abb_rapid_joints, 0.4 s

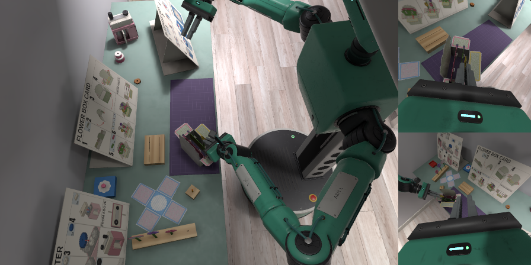R joints 70 57 -32 118 -91 80 11, 565 -230 1250, 55 56 -62, 72 -70 0, 13. L joints 103 45 -122 124 45 -25 -127, 537 63 964, 40 -63 -66, -83 -56 2, 3. Torso joints 640. Base. Camera 612 540 1989, -4 -45 -89, -99 14 -2
T_ROB_R: MoveAbsJ [69.9,56.6,-32.3,118.5,-90.9,80.1,10.9], vmax, fine, tool0;
T_ROB_R: g_MoveTo 13.3;
T_ROB_L: MoveAbsJ [102.5,45.1,-121.6,124.5,44.7,-24.7,-127.3], vmax, fine, tool0;
T_ROB_L: g_MoveTo 3.3;
Set_torso [639.6];
Set_base [0.0,0.0,0.0];

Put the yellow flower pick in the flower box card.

T_ROB_L: MoveAbsJ [100.8,45.1,-121.4,123.9,43.3,-24.3,-126.9], vmax, fine, tool0;
T_ROB_L: g_MoveTo 0.0;
Set_base [-0.1,0.1,0.0];
